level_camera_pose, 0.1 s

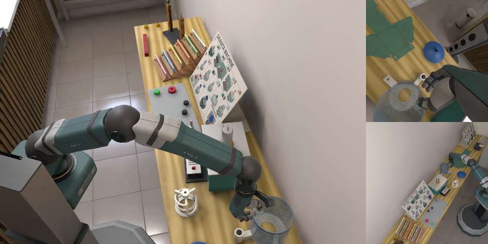R 174 979 489, 59 79 17, -76 61 -23, 25, tips 15 27 124, 23 68 125, 7 67 125. Base. Camera 1954, -4 74 67, 100 6 0
R543745372559579517424561477025t500500500i500500500m500500500 B500500500

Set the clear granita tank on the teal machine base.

R544747372558580516423560480026
